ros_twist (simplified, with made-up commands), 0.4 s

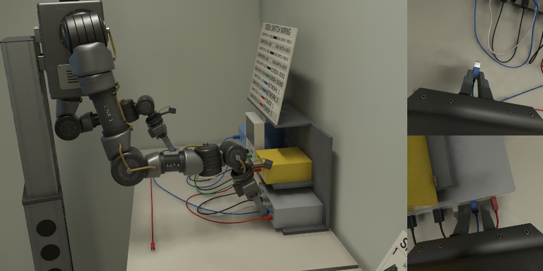R 538 -343 847, 42 -9 -91, -21 -98 0, 25. L 385 205 903, 42 -9 -91, -20 -98 0, 13. Base. Camera -5 -1502 1486, 29 91 -29, 95 -31 -5

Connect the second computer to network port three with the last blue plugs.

right_twist: {linear: {x: -0.101, y: 0.022, z: 0.102}, angular: {x: 0.00, y: 0.00, z: 0.00}}
right_gripper: {position: 0.025}
left_twist: {linear: {x: 0.101, y: -0.088, z: 0.106}, angular: {x: 0.00, y: 0.00, z: 0.00}}
left_gripper: {position: 0.000}
cmd_vel: {linear: {x: 0.000, y: 0.000}, angular: {z: -0.002}}
